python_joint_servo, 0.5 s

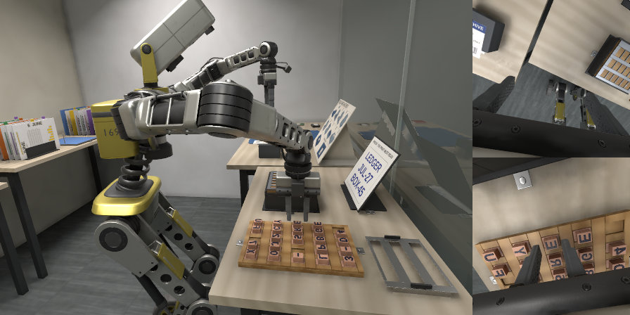R joints 100 45 -119 101 -87 67 -23, 444 -220 809, 0 0 -100, 97 -23 0, 33. L joints 125 51 -106 91 112 -101 40, 447 276 1067, 0 0 -100, 0 -100 0, 110. Torso joints 344. Base. Camera 275 -892 1183, 2 96 -28, 100 -3 -5
right.servo_j([1.747, 0.791, -2.078, 1.765, -1.516, 1.177, -0.409])
right.gripper.move(0.033)
left.servo_j([2.187, 0.887, -1.848, 1.594, 1.958, -1.771, 0.693])
left.gripper.move(0.110)
torso.move(0.344)
base.move(0.000, 0.000, 0.000)

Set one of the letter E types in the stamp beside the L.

right.servo_j([1.709, 0.779, -2.087, 1.747, -1.542, 1.144, -0.405])
